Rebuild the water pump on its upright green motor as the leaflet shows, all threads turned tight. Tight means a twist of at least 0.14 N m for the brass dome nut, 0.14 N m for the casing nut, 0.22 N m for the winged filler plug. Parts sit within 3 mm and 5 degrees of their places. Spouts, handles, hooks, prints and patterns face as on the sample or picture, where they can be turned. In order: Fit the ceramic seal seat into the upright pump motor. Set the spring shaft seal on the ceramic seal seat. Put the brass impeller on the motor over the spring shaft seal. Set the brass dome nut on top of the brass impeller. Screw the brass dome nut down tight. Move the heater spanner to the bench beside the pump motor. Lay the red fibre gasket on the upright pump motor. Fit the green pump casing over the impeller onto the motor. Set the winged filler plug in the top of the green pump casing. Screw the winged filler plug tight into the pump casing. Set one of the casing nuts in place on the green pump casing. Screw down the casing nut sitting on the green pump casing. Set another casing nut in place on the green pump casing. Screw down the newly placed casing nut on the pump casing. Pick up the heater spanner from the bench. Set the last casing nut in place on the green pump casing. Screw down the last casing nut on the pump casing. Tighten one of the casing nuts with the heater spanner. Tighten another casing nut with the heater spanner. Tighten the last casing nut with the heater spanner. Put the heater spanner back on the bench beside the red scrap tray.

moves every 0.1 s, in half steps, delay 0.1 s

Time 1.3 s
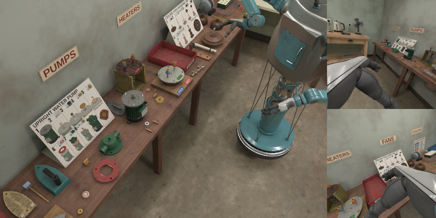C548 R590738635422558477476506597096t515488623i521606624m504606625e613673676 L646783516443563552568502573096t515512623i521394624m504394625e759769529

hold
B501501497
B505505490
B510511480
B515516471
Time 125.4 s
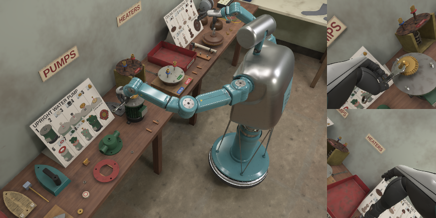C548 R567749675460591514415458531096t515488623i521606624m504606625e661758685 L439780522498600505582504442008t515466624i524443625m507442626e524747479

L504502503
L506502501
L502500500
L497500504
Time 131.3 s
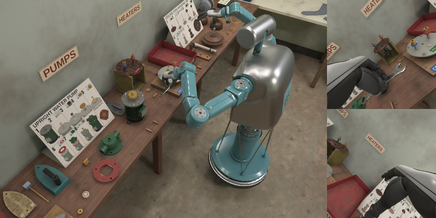C548 R567749675460591514415458531096t515488623i521606624m504606625e661758685 L504774546495600503585506448008t515466625i525443626m507443626e536744460

hold
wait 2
B500501500
B500508500
B501522499
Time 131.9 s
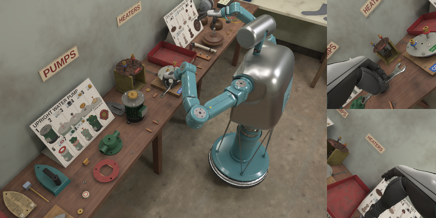C548 R567749675460591514415458531096t515488623i521606624m504606625e661758685 L504774546495600503585506448008t515466625i525443626m507443626e536744460

B502537499
B503548499
L498502498 B503554498
Lt503477491i497509496 B503555498
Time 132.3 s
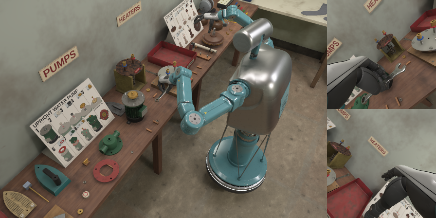C548 R559749663460591514415458531096t515488623i521606624m504606625e653758673 L496774535495600503585506448008t515466625i525443626m507443626e527744449

B503551498
B503542498
B502530499
B501515500
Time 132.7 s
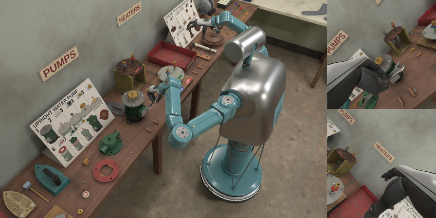C548 R546748645461591515415458531096t515488623i521606624m504606625e641758654 L483774517495600503585506447008t516466624i524442625m507443626e513744431

hold
hold
hold
hold
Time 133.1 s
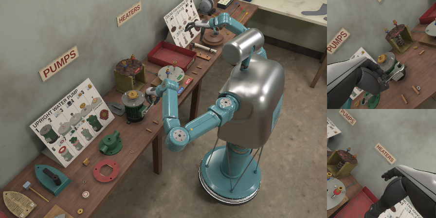C548 R545749643461591514415458532096t515488623i521606624m504606625e638758651 L481774514495600503585506447008t516465624i523442625m507443626e511744428

hold
hold
L500500500
L500508500
L500516500
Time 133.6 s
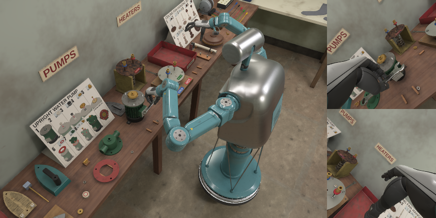C548 R545749643461591514415458532096t515488623i521606624m504606625e638758652 L481774514495600503585506447008t516465624i523442625m507443626e511744428

L500526500t501478491
L502536500
L500560498
L500586498
